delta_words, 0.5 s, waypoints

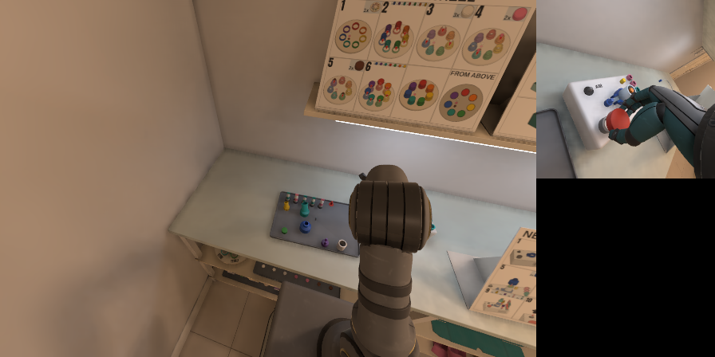R 416 600 386, 0 100 0, 97 0 24, 32, tips 13 15 104, 20 60 105, 5 59 105. Base. Head 17 49. Camera 735, 0 75 66, 100 0 0

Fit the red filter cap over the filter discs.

R right 12 down 27 near 1 cw 1 close 15t503524493i498486496m499490496 B500500500
